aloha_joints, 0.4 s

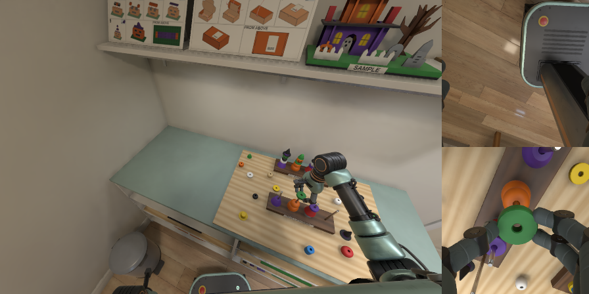R joints 5 36 106 38 -107 5, 428 -394 981, 0 0 -100, 100 8 0, 30, tips 0 -23 145, 12 24 146, -12 23 146. L joints -52 4 121 2 -70 92, 124 249 806, 0 0 -100, -1 -100 0, 126, tips 0 75 145, 12 -74 147, -12 -74 147. Torso joints 850. Base. Camera 132 -6 1614, 70 -4 -71, -5 -100 0
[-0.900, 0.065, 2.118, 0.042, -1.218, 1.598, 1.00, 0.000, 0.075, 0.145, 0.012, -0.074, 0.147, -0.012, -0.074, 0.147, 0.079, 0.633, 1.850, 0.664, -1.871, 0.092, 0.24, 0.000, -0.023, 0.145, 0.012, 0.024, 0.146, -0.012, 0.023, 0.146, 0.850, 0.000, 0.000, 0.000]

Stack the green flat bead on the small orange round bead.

[-0.900, 0.065, 2.119, 0.042, -1.218, 1.599, 1.00, 0.000, 0.075, 0.145, 0.012, -0.074, 0.147, -0.012, -0.074, 0.147, 0.066, 0.607, 1.816, 0.631, -1.836, 0.061, 0.12, 0.000, -0.008, 0.140, 0.012, 0.011, 0.142, -0.012, 0.011, 0.142, 0.850, 0.000, 0.000, 0.000]
